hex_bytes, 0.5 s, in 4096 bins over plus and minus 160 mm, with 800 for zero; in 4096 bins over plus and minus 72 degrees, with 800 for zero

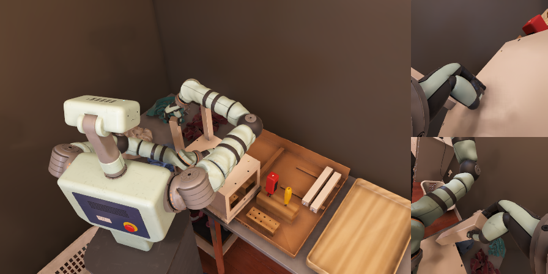R -219 900 1043, 1 100 0, -96 1 28, 28, tips 15 18 104, 14 58 105, 3 59 105. L -55 1130 1018, 33 91 26, -71 42 -56, 0, tips 18 -37 68, 14 -43 105, 5 -37 62. Base. Camera 1373, -6 69 72, 100 9 0

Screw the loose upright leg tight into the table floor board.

8097FF800800800B9DD667F77EF8097F982080E8097F97F88038027FD800800800FFF800800800800800800800800800800800800
